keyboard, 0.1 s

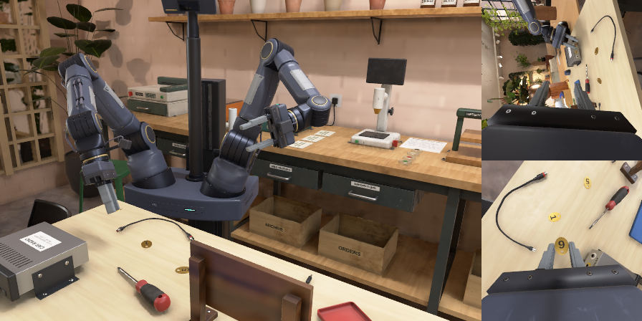R -325 417 918, 34 90 -28, 3 -31 -95, 28. L 23 245 990, -88 25 -41, 29 96 -2, 50. Camera 516, 0 30 95, 100 -1 0

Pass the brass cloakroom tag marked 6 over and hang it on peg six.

R> d5 r4 k2 q3 l1 x2 L> a7 f3 s4 k3 e2 l1
